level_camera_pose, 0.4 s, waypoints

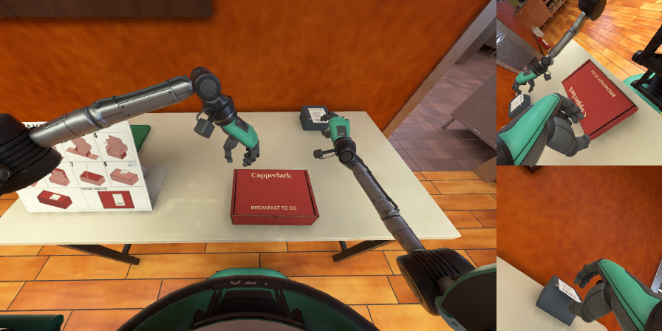R 321 446 567, 0 58 81, -2 -81 58, 30, tips 15 24 124, 24 69 125, 6 70 126, -10 40 66, -21 39 60. L -29 370 310, -23 97 0, -97 -23 3, 30, tips 15 -24 125, 21 -69 125, 4 -69 125, -13 -70 122, -27 -72 109. Base. Head 0 48. Camera 1350, 0 79 62, 100 0 0
R580612392500558581498419558030t500500500i500500500m500500500r500500500l500500500 L493592327477597500403477503030t500500500i500500500m500500500r500500500l500500500 B500500500 E500500

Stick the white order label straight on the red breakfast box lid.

R585617403500558581498419558030r500500499 L493593328477597500403477503030t500500499r500499500
